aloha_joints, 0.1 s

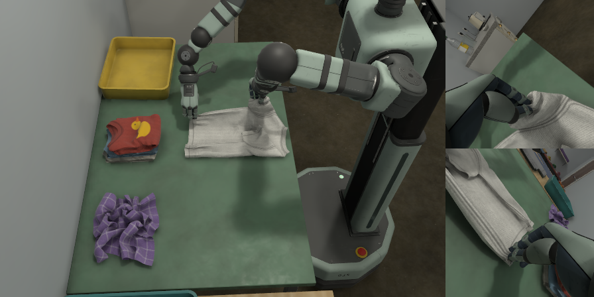R joints 93 15 37 61 2 -39 -100, 568 -82 820, 1 0 -100, 4 100 0, 0, tips 13 35 106, 19 44 106, 3 40 105, -11 38 102. L joints 109 -1 44 113 6 13 -70, 344 -100 865, 1 -1 -100, -12 99 -1, 0, tips 13 -31 105, 18 -42 106, 5 -41 106, -11 -38 102. Torso joints 758. Base. Camera 515 934 1920, -3 -62 -79, -100 5 -1
[1.909, -0.020, 0.762, 1.965, 0.099, 0.220, -1.218, 0.00, 0.013, -0.031, 0.105, 0.018, -0.042, 0.106, 0.005, -0.041, 0.106, -0.011, -0.038, 0.102, 1.621, 0.268, 0.652, 1.061, 0.030, -0.673, -1.746, 0.00, 0.013, 0.035, 0.106, 0.019, 0.044, 0.106, 0.003, 0.040, 0.105, -0.011, 0.038, 0.102, 0.758, 0.000, 0.000, 0.000]

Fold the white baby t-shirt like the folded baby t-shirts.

[1.927, 0.060, 0.735, 2.009, 0.074, 0.169, -1.317, 0.00, 0.017, -0.064, 0.087, 0.016, -0.023, 0.096, 0.004, -0.030, 0.100, -0.010, -0.039, 0.102, 1.621, 0.255, 0.656, 1.056, 0.034, -0.672, -1.740, 0.00, 0.018, 0.072, 0.085, 0.015, 0.020, 0.094, 0.005, 0.031, 0.100, -0.011, 0.038, 0.102, 0.758, 0.000, 0.000, 0.000]
